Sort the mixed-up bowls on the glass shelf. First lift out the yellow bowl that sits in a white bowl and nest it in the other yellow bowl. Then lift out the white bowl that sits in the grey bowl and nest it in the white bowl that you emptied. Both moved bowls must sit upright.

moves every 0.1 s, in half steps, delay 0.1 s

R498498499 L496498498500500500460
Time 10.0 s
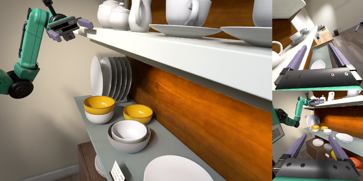C521 R422546277530507595595510469080e341578225 L461506367555507417422540451080e385562412

L491510504502498501460
L483528511503496504460
R496500500 L473548524502492508480
L465568536504486514500
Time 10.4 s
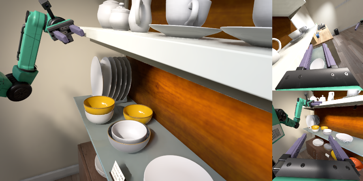C521 R422546277530507595595511469080e341578224 L458512370558510419423538449024e382567410

L462582545507482517500
L464586551508480523500
L468586555509478525500
R498498499 L473584558509476525500
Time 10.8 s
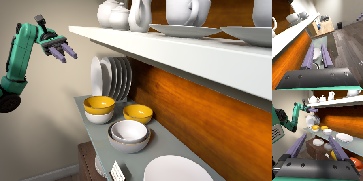C521 R421546277530507595595510469080e341578225 L451530381567523430426529439024e371577404

L478580558509474525500
L482574559511474526500
L485568558511476526500
L487564559511476526500
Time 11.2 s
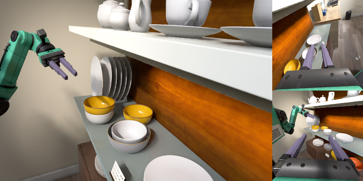C521 R422546277530507595595510469080e341578224 L447547394573540445435520427024e362579401

L489562558509474525500
L495562556509474525500
L497560555509474525500
L498558554509474525500
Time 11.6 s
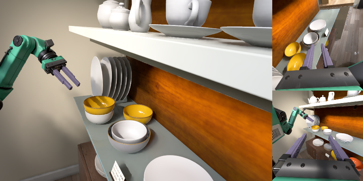C521 R422546277530507595595511469080e342578224 L446560406573557462446513417024e356578402

L501556553511474526500
L506554553511474526500
L513554548509474525500
L519554544510474524500e501476523
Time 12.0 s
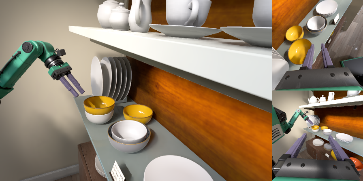C521 R422546277530507595595510469080e341578224 L448573418566573480461510409024e355575405

L522546535509476521500e506474523
L523536521507480517500
L517520511506488510500
L505506503503494504500
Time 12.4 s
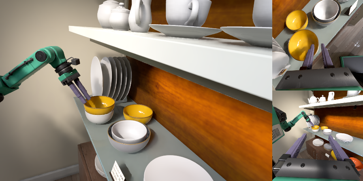C521 R422546277530507595595511469080e341578225 L453581423557582492472510404024e357570409

hold
hold
hold
hold
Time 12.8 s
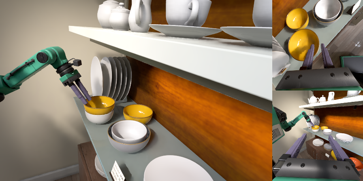C521 R422546277530507595595511469080e341578225 L453582423557582493474510404024e357570409

hold
L498496499
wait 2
L499500497
L505510496
L512522495
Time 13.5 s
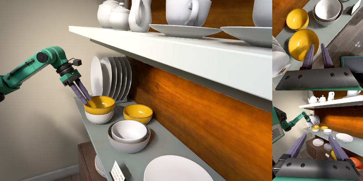C521 R422546277530507595595510469080e341578225 L453582423557582493473510404024e357570409

L517530493
L520532493502502501500
L517528493
L512522495
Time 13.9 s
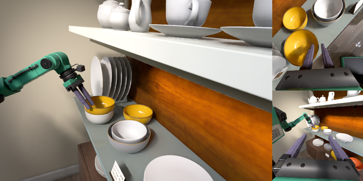C521 R422546277530507595595511469080e341578225 L457589422556582493472511404024e358571409

L506510497
hold
hold
L498498499500500500476
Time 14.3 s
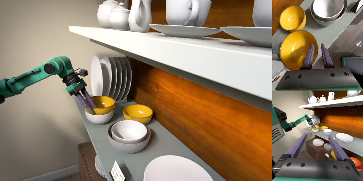C521 R422546277530507595595510469080e341578225 L459591421557582493473511404024e358571409

hold
hold
hold
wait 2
L498480499
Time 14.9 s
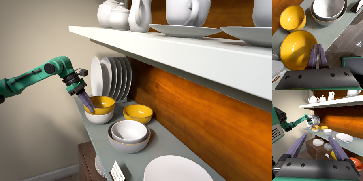C521 R422546277530507595595511469080e341578225 L459591421556582493473511404006e359571409

L498462499
L498454499501500498500
L496458500e506488510
L496472498
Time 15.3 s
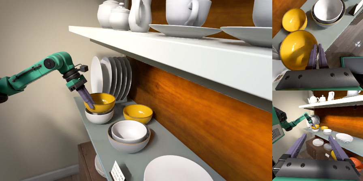C521 R422546277530507595595511469080e341578225 L459584421556582492473510404006e361569411

hold
L498496499501500498500
hold
hold
